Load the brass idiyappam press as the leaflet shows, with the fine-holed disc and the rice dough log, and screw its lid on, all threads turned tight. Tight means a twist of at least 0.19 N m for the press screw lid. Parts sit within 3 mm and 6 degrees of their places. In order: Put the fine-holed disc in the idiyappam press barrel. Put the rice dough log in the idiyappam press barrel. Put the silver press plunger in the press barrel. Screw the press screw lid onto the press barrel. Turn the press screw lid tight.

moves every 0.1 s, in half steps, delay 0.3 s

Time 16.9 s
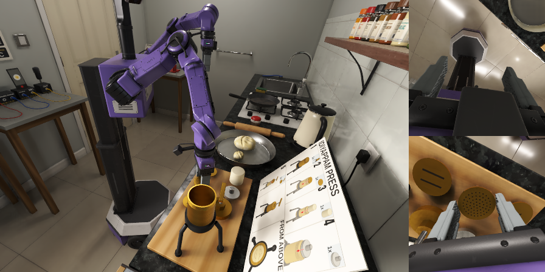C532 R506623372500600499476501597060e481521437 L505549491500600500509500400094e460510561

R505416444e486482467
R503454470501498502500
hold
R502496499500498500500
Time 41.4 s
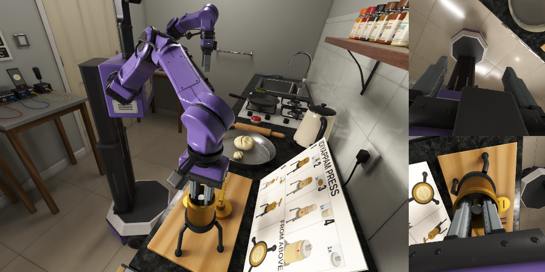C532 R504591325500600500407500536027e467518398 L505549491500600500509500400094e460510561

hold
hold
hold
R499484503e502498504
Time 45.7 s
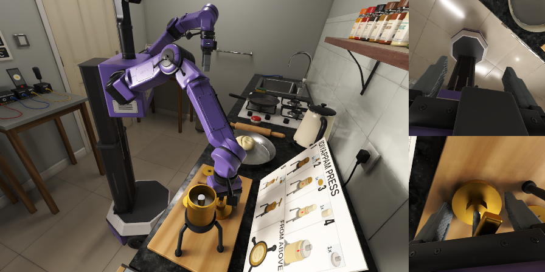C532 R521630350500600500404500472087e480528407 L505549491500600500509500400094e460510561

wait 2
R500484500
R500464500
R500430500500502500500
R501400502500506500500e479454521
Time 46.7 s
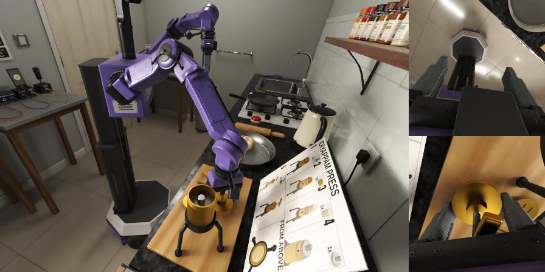C532 R521621350500600500404500473076e478523408 L505549491500600500509500400094e460510561

R483368475500508500500e463462498
R475374463500508500500e463470485
R461390444500508500500e464480469
R447412426500508500500
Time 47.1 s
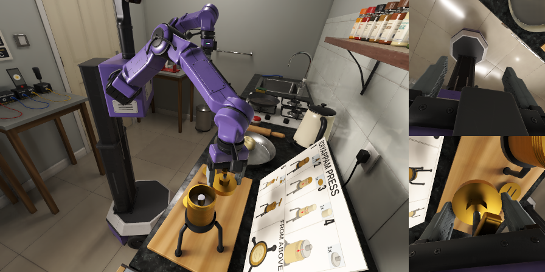C532 R520598349500600500403500478076e473515412 L505549491500600500509500400094e460510561

R436444409500510500500
R434470403501510502500
R444490419
R460500442500504500500
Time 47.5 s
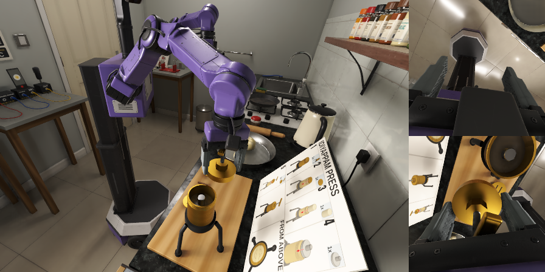C532 R515579341501600500402501482076e466510408 L505549492500600500509500400094e460510561

R479500470
R490498489
hold
hold
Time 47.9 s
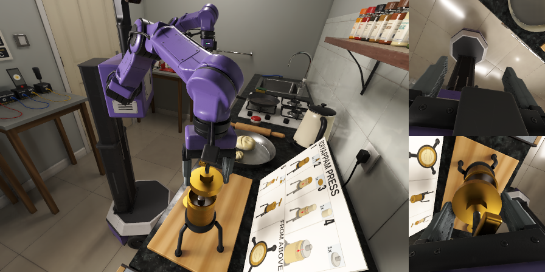C532 R506576327500600501401500486076e462513398 L505549491500600500509500400094e460510561

hold
hold
R501512502
R500524504498500501500
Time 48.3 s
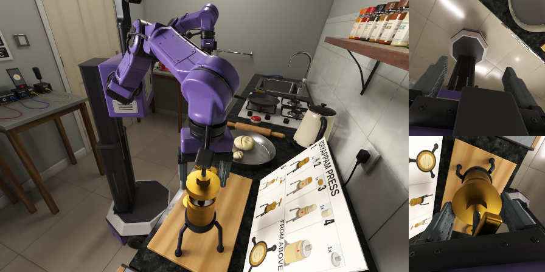C532 R504576325500600501401500487076e461513396 L505549491500600500509500400094e460510561

R500532504
R499530503e513506507
R498526501
R498522501
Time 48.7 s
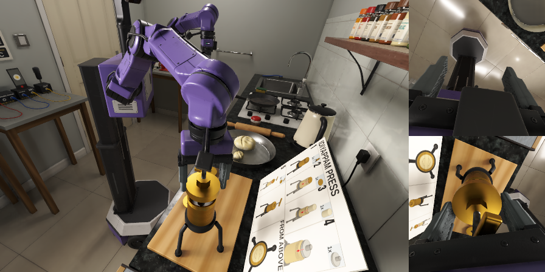C532 R504578324500600500401500487076e462514397 L505549491500600500509500400094e460510561

R498512501
hold
hold
hold
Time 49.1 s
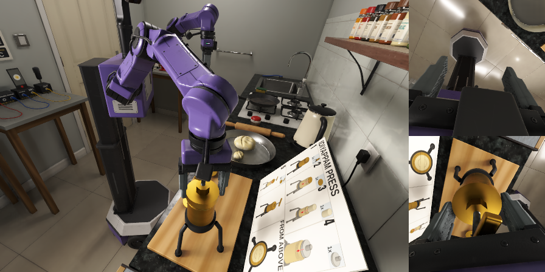C532 R504583325500600500401500487076e464515397 L505549491500600500509500400094e460510561

R500502500500544500500
R500502500500586500500
R500502500500618500500e522512513
R500502500500628500500
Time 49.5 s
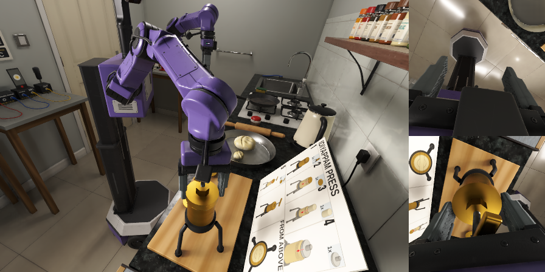C532 R504584325500600500401500488076e464515397 L505549491500600500509500400094e460510561

R500502500500632500500
R500502500500632500500
R500502500500632500500e523514511
R500500500500632500500
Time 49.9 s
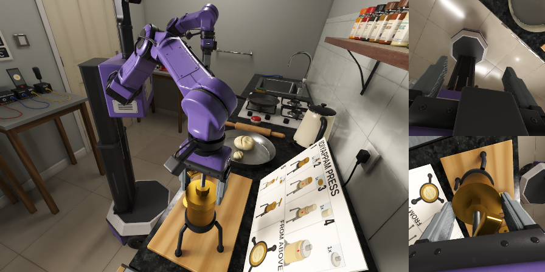C532 R504584325500600500414500551076e466516399 L505549491500600500509500400094e460510561

R500500500500632500500
R500500500501632502500
R500500500501632502500e517514507
R500500500501632502500
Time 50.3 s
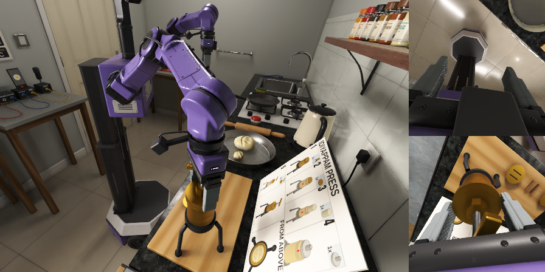C532 R504584325501600500475500597076e470518401 L505549491500600500509500400094e460510561

R500500500500630500500
R500500500500630500500e513512504
R500500500500630500500
R500500500500632500500
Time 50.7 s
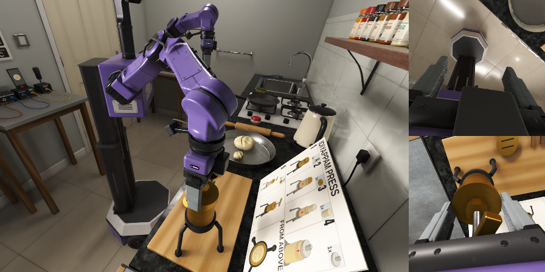C532 R504584325500600500550500587076e472520402 L505549491500600500509500400094e460510561

R500500500500632500500e511512504
R500500500500632500500
R500500500500632500500
R500500500500632500500
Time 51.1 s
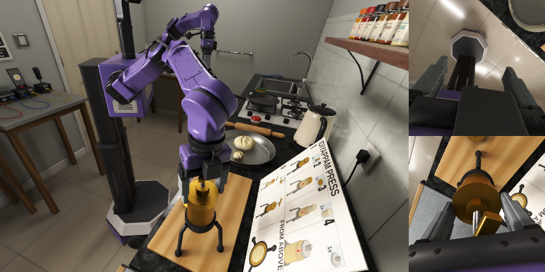C532 R504585325500600500596500528076e474522403 L505549491500600500509500400094e460510561

R500500500500632500500e509510504
R500500500500630500500
R500500500500630500500
R500500500501632502500e506508504
